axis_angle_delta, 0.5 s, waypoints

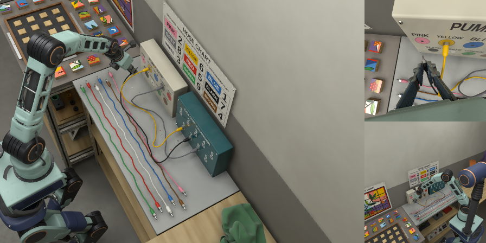R 597 218 103, 42 11 -90, 28 -96 1, 14. Base. Camera -12 -875 1543, 37 42 -83, 81 -58 6

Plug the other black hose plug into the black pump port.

position: 1.6 -1.6 -2.7; rotation: 0.03 0.04 -1.00 20.7; gripper: 0.0
